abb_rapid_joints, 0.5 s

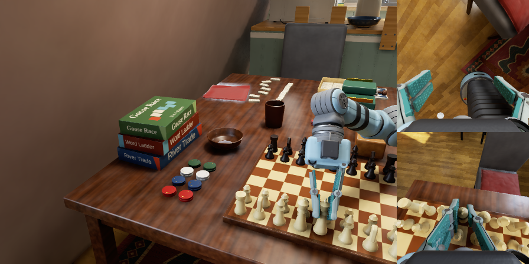R joints 24 26 96 59 -90 -44, 481 -214 80, 38 55 -74, 82 -57 0, 16. L joints 63 0 41 0 -103 0, 552 212 75, 0 0 -100, 0 -100 0, 120. Torso joints 271. Camera 875 189 510, -28 -86 -43, -94 33 -3
T_ROB_R: MoveAbsJ [23.7,25.7,95.6,59.0,-90.2,-44.1], vmax, fine, tool0;
T_ROB_R: g_MoveTo 16.4;
T_ROB_L: MoveAbsJ [62.5,0.0,40.6,0.0,-103.1,0.1], vmax, fine, tool0;
T_ROB_L: g_MoveTo 120.0;
Set_torso [270.9];

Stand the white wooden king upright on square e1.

T_ROB_R: MoveAbsJ [23.2,25.4,95.1,58.6,-89.4,-44.7], vmax, fine, tool0;
T_ROB_R: g_MoveTo 9.4;
T_ROB_L: MoveAbsJ [62.6,-0.1,40.4,0.0,-103.0,0.1], vmax, fine, tool0;
